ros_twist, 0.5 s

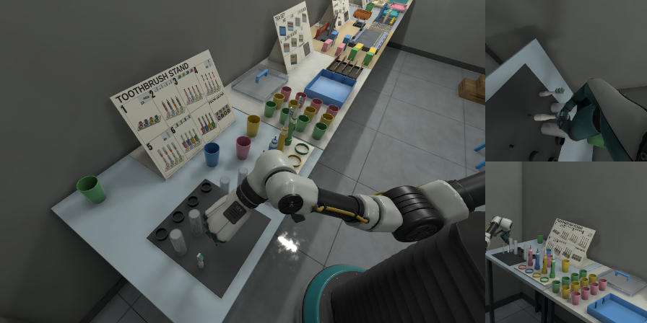R 696 -99 108, 37 -22 -91, 51 86 0, 0, tips 15 36 124, 16 55 125, 7 45 63, -10 42 57, -22 41 51. Base. Camera 659 130 643, -2 -65 -76, -100 -6 8

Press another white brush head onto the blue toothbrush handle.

twist: {linear: {x: -0.020, y: -0.020, z: 0.015}, angular: {x: 0.00, y: 0.00, z: 0.00}}
gripper: {position: 0.000}
thumb: {thumb_x: 0.000, thumb_y: 0.000, thumb_z: 0.000}
index: {index_x: 0.000, index_y: 0.000, index_z: 0.000}
middle: {middle_x: 0.000, middle_y: 0.000, middle_z: 0.000}
ring: {ring_x: 0.000, ring_y: 0.000, ring_z: 0.000}
little: {little_x: -0.001, little_y: 0.002, little_z: -0.002}
cmd_vel: {linear: {x: 0.000, y: 0.000}, angular: {z: 0.000}}
